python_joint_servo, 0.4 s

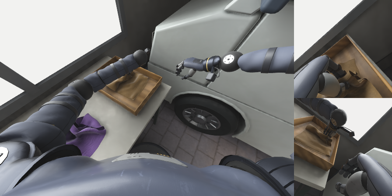R joints 127 51 -147 113 -38 7 137, 528 -162 136, 16 22 -96, 58 76 27, 20, tips 15 29 125, 21 64 126, 4 64 126, -12 65 122, -28 67 109. L joints 61 17 -66 80 16 -113 101, 625 166 47, 7 12 -99, -51 -85 -14, 1, tips 16 -36 125, 22 -53 126, 4 -52 126, -13 -48 123, -28 -49 109. Torso joints 618. Base. Head 3 58. Camera 119 4 535, 53 3 -85, 6 -100 0
right.servo_j([2.217, 0.894, -2.562, 1.978, -0.660, 0.121, 2.397])
right.gripper.move(0.020)
right.move_thumb(0.015, 0.029, 0.125)
right.move_index(0.021, 0.064, 0.126)
right.move_middle(0.004, 0.064, 0.126)
right.move_ring(-0.012, 0.065, 0.122)
right.move_little(-0.028, 0.067, 0.109)
left.servo_j([1.067, 0.301, -1.152, 1.405, 0.277, -1.972, 1.770])
left.gripper.move(0.001)
left.move_thumb(0.016, -0.036, 0.125)
left.move_index(0.022, -0.053, 0.126)
left.move_middle(0.004, -0.052, 0.126)
left.move_ring(-0.013, -0.048, 0.123)
left.move_little(-0.028, -0.049, 0.109)
torso.move(0.618)
base.move(0.000, 0.000, 0.000)
head.move(0.058, 1.011)

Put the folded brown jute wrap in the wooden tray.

left.servo_j([1.061, 0.298, -1.154, 1.402, 0.273, -1.968, 1.774])
left.gripper.move(0.000)
left.move_thumb(0.017, -0.050, 0.120)
left.move_index(0.021, -0.048, 0.124)
left.move_middle(0.004, -0.052, 0.125)
left.move_ring(-0.014, -0.053, 0.123)
left.move_little(-0.029, -0.054, 0.110)
base.move(0.000, 0.000, -0.001)
head.move(0.055, 1.010)
